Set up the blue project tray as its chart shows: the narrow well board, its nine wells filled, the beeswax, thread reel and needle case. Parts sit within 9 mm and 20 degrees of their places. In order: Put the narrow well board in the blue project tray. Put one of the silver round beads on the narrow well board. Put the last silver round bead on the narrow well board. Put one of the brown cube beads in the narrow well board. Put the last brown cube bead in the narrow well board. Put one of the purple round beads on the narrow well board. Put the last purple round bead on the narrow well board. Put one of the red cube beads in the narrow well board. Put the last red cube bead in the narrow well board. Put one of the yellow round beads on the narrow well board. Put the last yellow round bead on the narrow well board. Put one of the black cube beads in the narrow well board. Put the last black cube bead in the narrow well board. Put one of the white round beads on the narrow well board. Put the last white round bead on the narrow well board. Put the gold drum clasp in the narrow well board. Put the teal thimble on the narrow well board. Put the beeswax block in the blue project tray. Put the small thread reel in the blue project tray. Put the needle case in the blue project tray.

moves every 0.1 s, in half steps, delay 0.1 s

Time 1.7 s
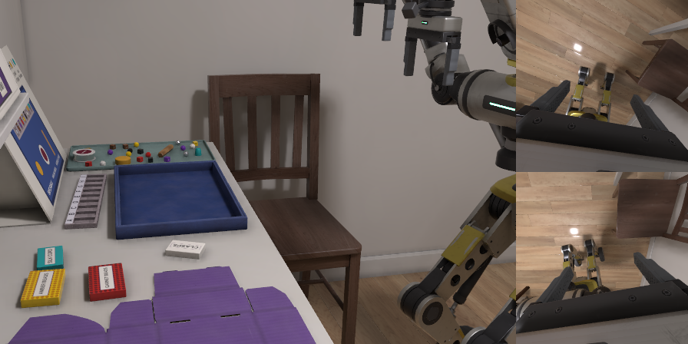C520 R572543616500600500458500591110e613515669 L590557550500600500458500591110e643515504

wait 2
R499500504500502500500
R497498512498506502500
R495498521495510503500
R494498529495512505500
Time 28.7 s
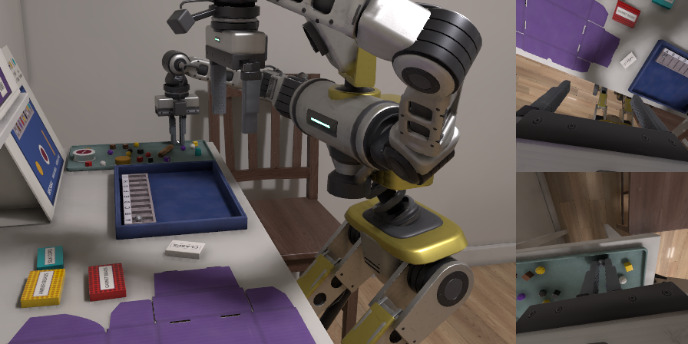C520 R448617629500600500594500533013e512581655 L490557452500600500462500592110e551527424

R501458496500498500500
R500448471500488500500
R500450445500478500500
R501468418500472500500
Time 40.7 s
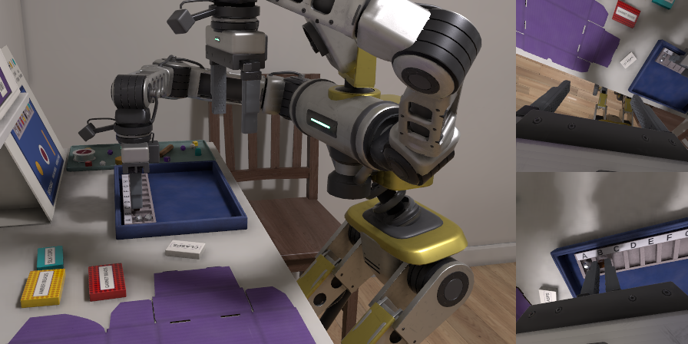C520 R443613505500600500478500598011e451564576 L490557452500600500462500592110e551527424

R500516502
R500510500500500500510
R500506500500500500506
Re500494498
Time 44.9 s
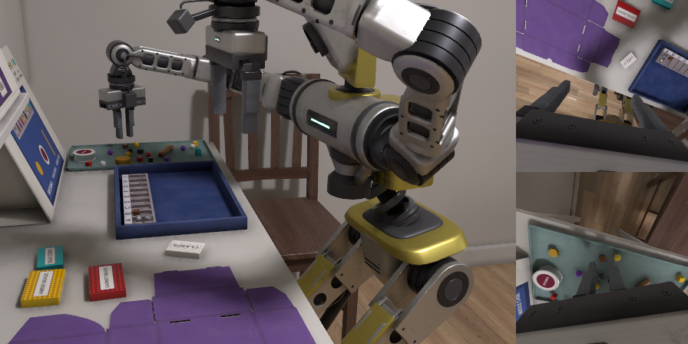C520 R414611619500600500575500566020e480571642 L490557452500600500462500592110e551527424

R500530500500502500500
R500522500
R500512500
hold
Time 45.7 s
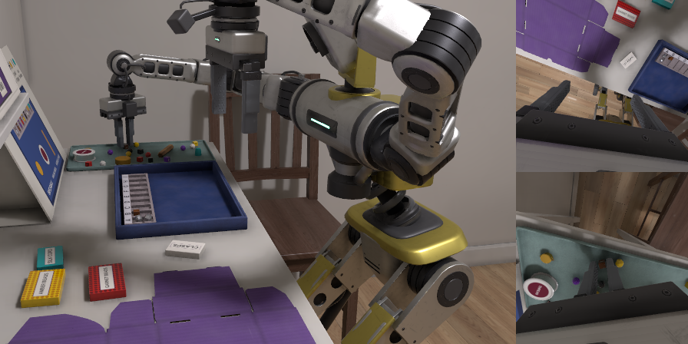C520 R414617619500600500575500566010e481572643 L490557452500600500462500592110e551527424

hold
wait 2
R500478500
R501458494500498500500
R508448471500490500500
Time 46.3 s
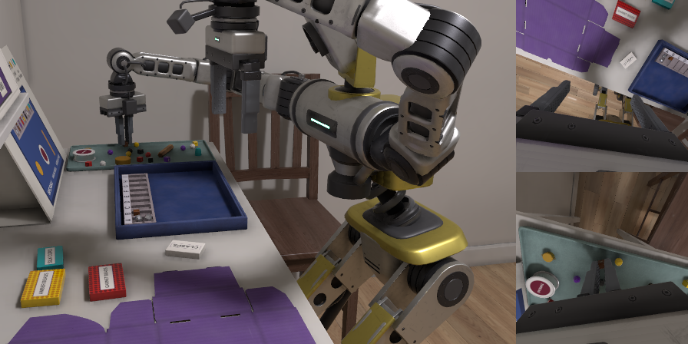C520 R414614619500600500575500566011e481572643 L490557452500600500462500592110e551527424

R516454444500482500500
R524470419500476500500e490484490
R527488404500474500500
R529498398498474500500
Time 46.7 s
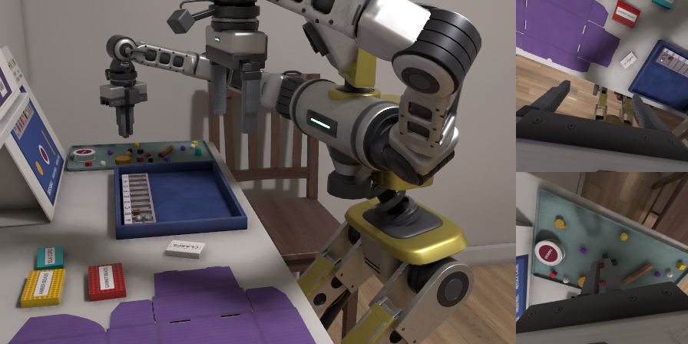C520 R418606606499600500565500576011e479570641 L490557452500600500462500592110e551527424

R531502396498474498500
R531500396500474500500
R531500396500472500500
R530500398498472500500
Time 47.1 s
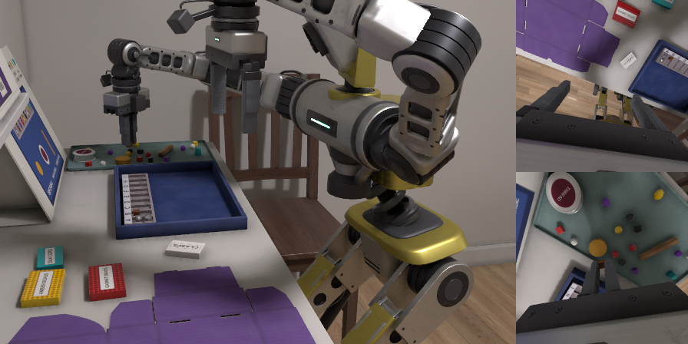C520 R424606583499600501549500587011e473568636 L490557452500600500462500592110e551527424

R529500398498474500500
R529500396498474500500e461480446
R529500396500474500500
R530498398500474500500
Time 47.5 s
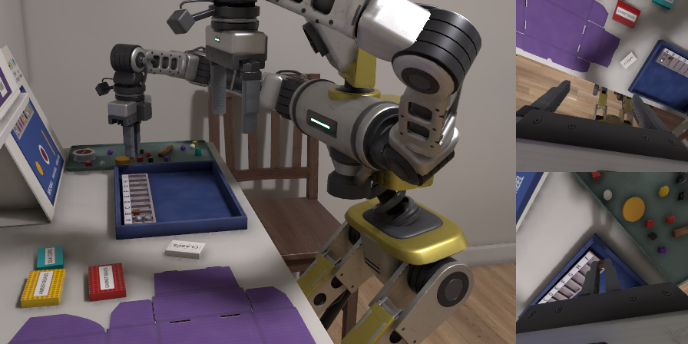C520 R431606561500600500531500595011e465565626 L490557452500600500461500592110e551527424

R530500398498474500500
R529500396498474500500
R529500396500472500500
R531500396500472500500
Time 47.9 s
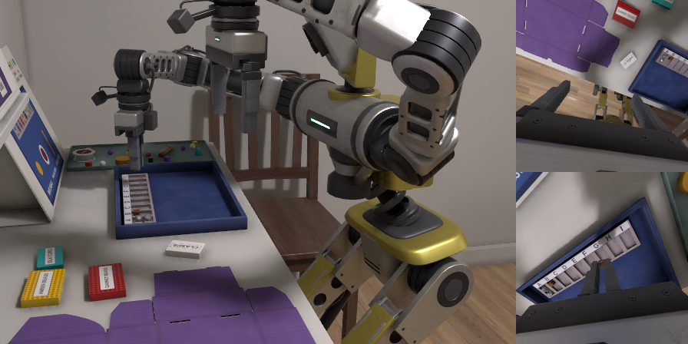C520 R437606539500600500512500599011e456562610 L490557452500600500462500592110e551528424

R530500398500474500500e480488414
R529502398498474500500e485488409
R528504400498474500500
R525514415500476500500
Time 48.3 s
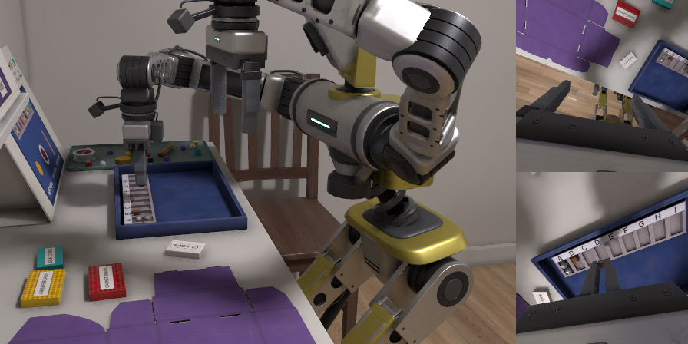C520 R443606517500600500492500600011e452560591 L490557452500600500462500592110e551527424

R518524434500478502500
R510528463498486502500
R505526489498494500500
R500518500
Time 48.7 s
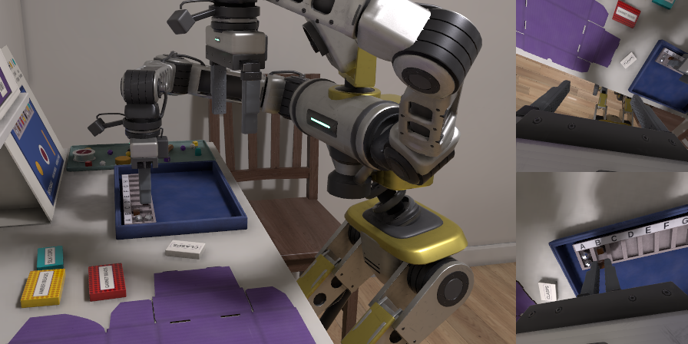C520 R447611505500600500479500598011e451562577 L490557452500600500462500592110e551527424

R500510502500498500500
hold
hold
hold
R500506500
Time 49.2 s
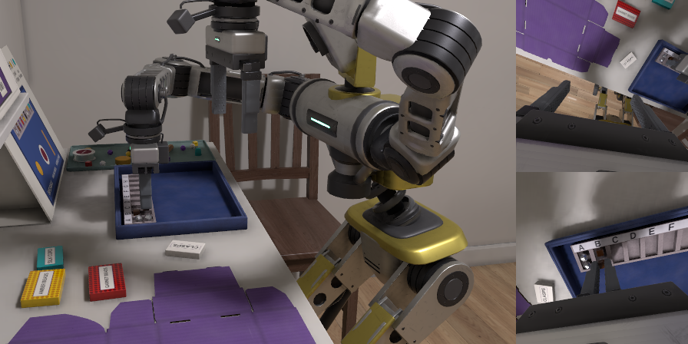C520 R447613506500600500478500598011e451563578 L490557452500600500462500592110e551527424

R500514502
R500516502
R500512500500500500510
R500506500500500500506
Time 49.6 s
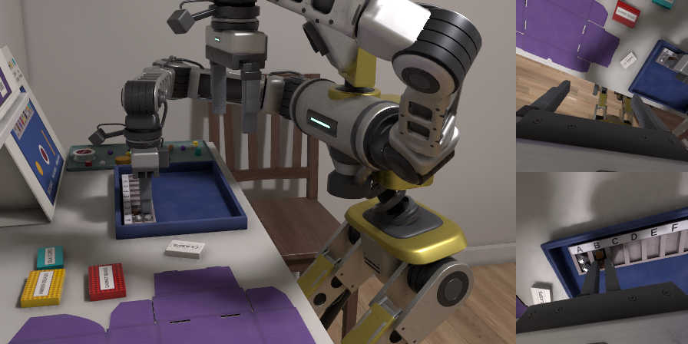C520 R447615506500600500478500598012e450564578 L490557452500600500462500592110e551527424

hold
hold
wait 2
R500478500
R499458506500500500507
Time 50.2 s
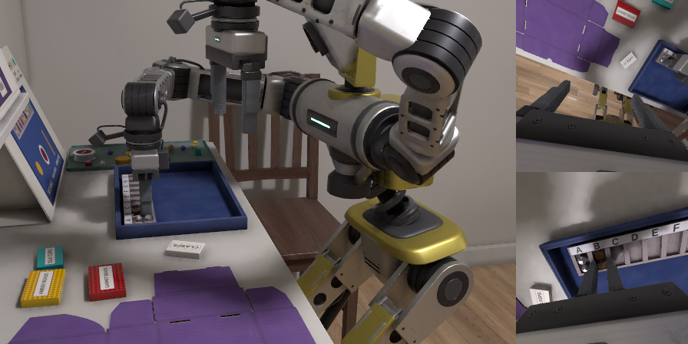C520 R447616506500600500478500598017e450565578 L490557452500600500462500592110e551527424

R487452530
R475460558
R466476581
R463490592
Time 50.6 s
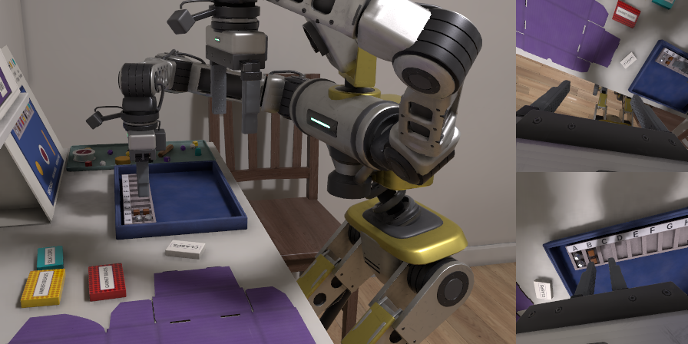C520 R444607512500600500478500598024e451561584 L490557452500600500462500592110e551527424

R462498598e514502587
R462500598
R461500596
R461500596
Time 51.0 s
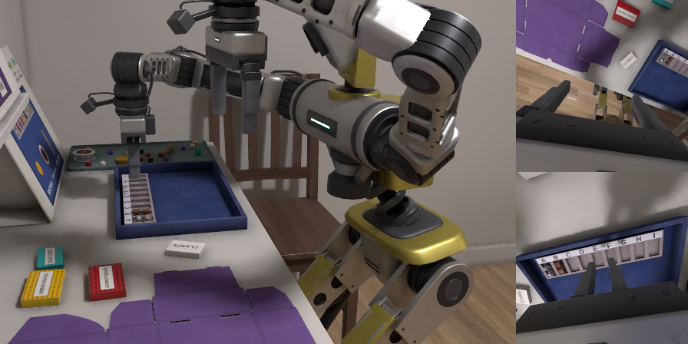C520 R436606532500600500478500598024e454562602 L490557452500600500461500592110e551528424

R460502598
R460502598
R461500596
R461498596
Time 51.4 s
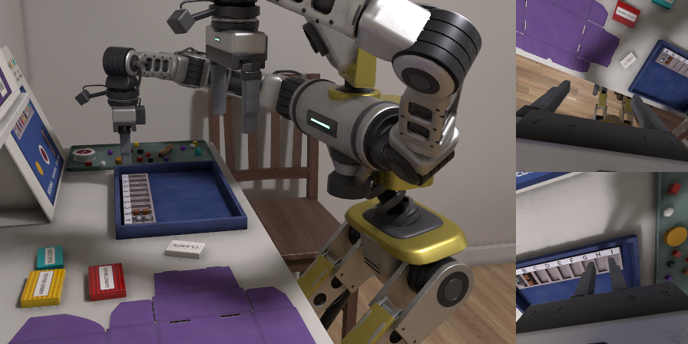C520 R428606553500600499478500598024e459565617 L490557452500600500462500592110e551527424

R460500598
R460500598e530500541
R463500596
R461500596
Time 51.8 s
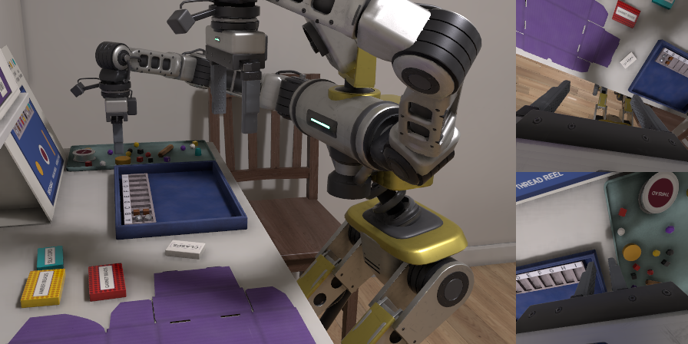C520 R419606574500600500478500598024e466567627 L490557452500600500462500592110e551528424

R460502598
R463502596
R467504585
R473510568
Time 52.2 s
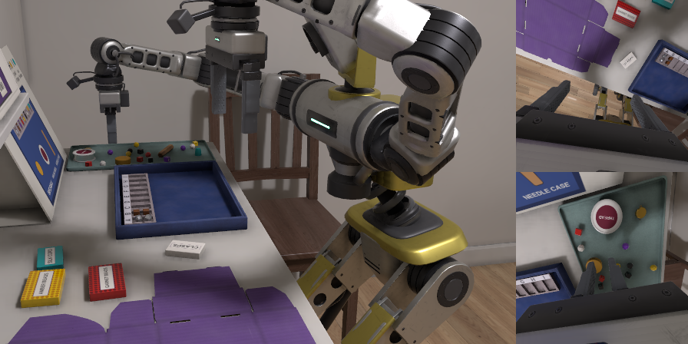C520 R411606595500600500478500598024e470568633 L490557452500600500462500592110e551528424

R481518541
R492522517
R499518504
R500510500
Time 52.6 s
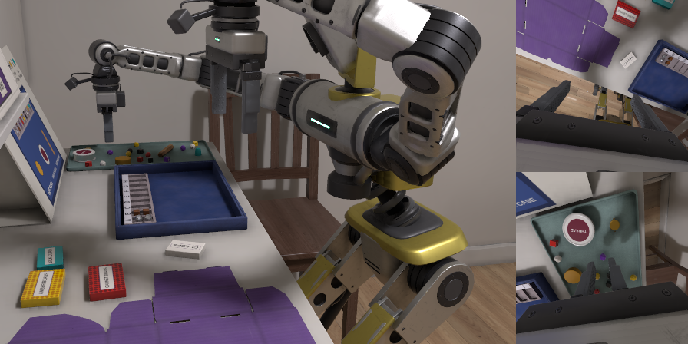C520 R407610605500600500478500598024e471569634 L490557452500600500462500592110e551528424

hold
hold
hold
R500518500
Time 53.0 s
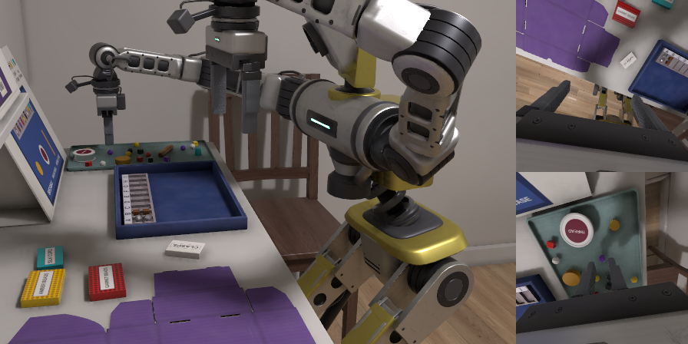C520 R407611605500600500478500598024e471570634 L490557452500600500462500592110e551528424

R500534500
R500534500
R500522500
R500510500
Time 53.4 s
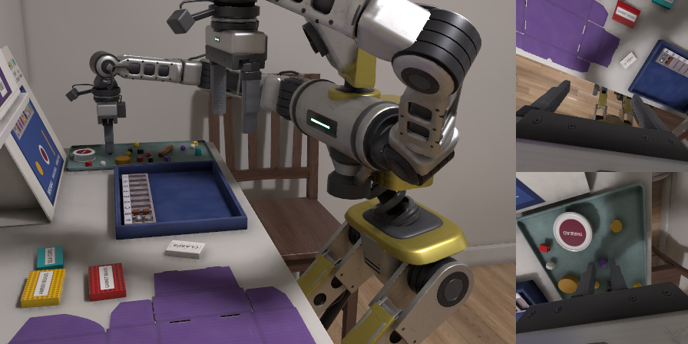C520 R407617605500600500478500598024e472571635 L490557452500600500462500592110e551528424

hold
hold
R500500500500500500476
hold
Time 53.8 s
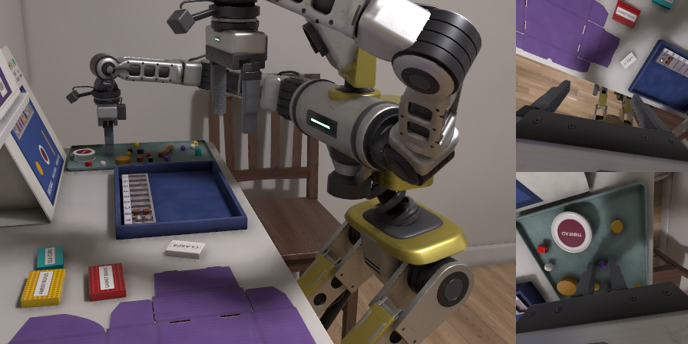C520 R407617605500600500478500598023e472571635 L490557452500600500462500592110e551528424

R500502500
hold
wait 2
R500478500
R503458497
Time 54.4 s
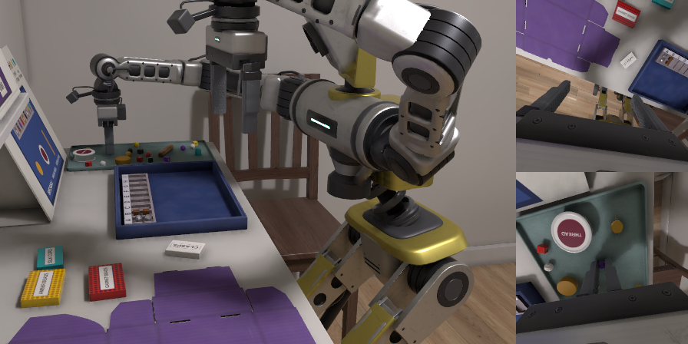C520 R407617605500600500478500598013e472571635 L490557452500600500462500592110e551528424

R510446474
R518450447
R528468420e485480482
R535488403e480486477
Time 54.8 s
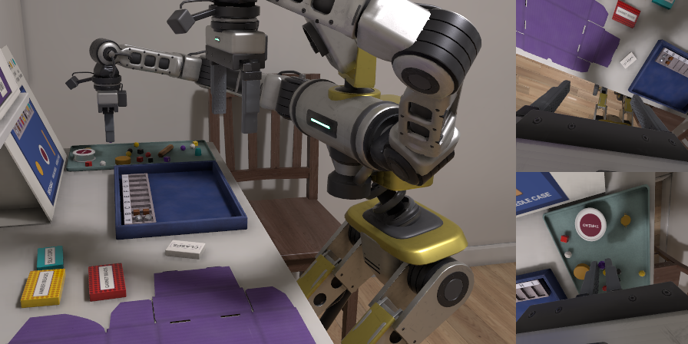C520 R410607597499600500478500598013e471569633 L490557452500600500462500592110e551528424

R539496396e479492475
R540500392
R540500394
R540500394
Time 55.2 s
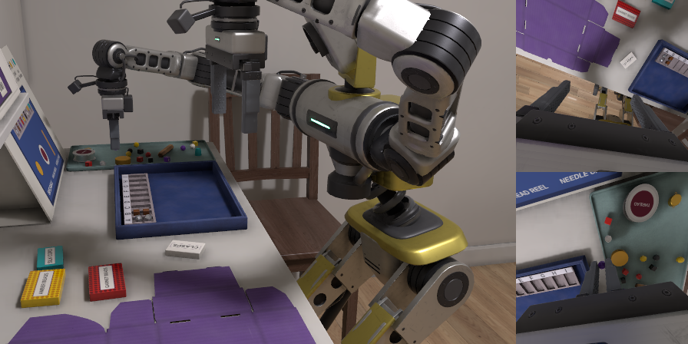C520 R418606575500600500478500598013e466567628 L490557452500600500462500592110e551528424

R538500394
R538502394
R538502394e469484436
R540500394
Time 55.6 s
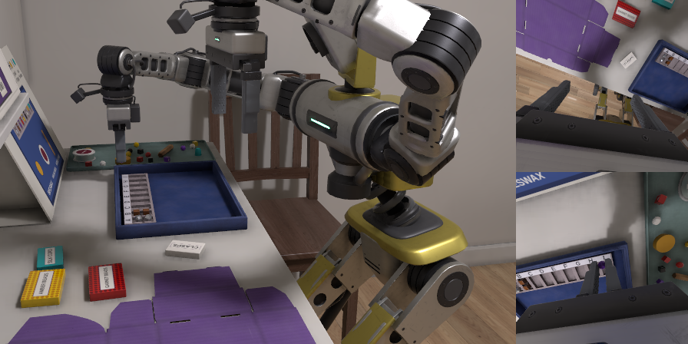C520 R426606552500600500478500598013e459565617 L490557452500600500462500592110e551528424

R540498394
R538500394
R537502396
R537504397
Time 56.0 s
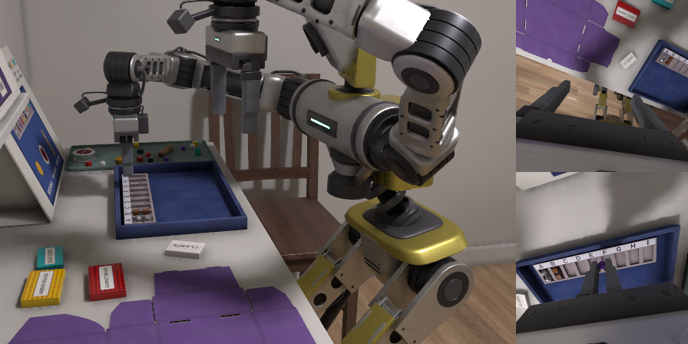C520 R435606529500600500478500598013e453562600 L490557452500600500462500592110e551528424

R531512415
R524524436
R514530466
R505528489
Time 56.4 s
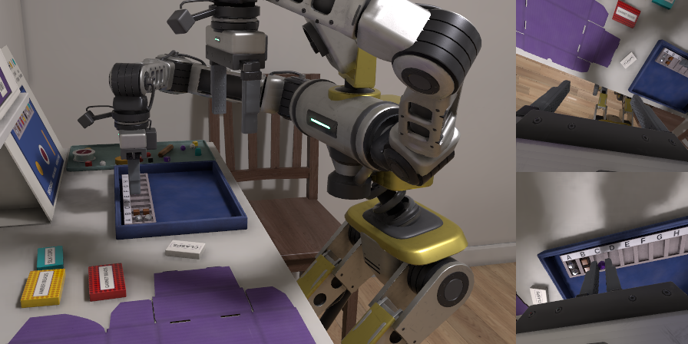C520 R441610513500600500478500598013e451562585 L490557452500600500462500592110e551528424

R500518500
hold
R498502500
hold
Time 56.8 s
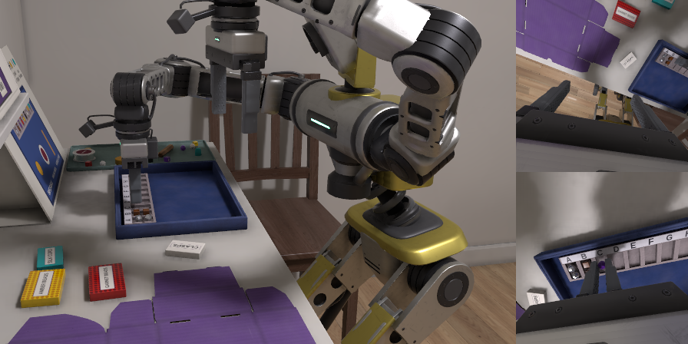C520 R441613512500600500478500598013e450564584 L490557452500600500462500592110e551528424

hold
hold
R500508500
R500514500
R500516500
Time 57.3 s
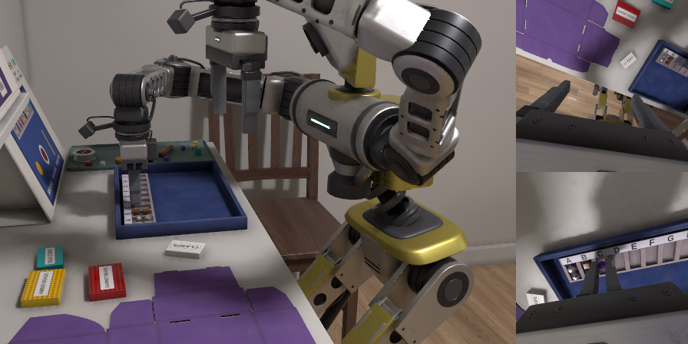C520 R441614512500600500478500598013e450565583 L490557452500600500462500592110e551528424

R500510500500500500510
R500506500500500500506
hold
hold
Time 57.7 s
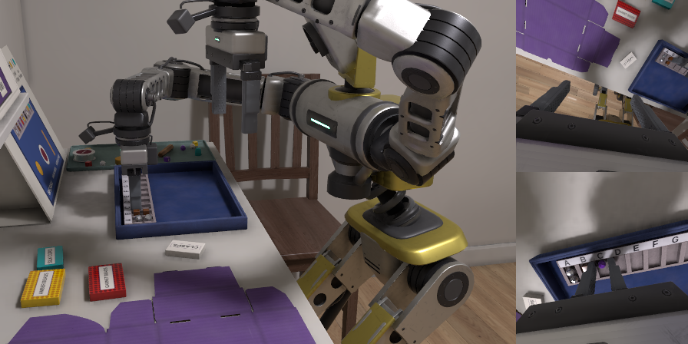C520 R441616512500600500478500598019e450566584 L490557452500600500462500592110e551528424

hold
hold
R500478500e502482498
R501458506500500500505
R503452531
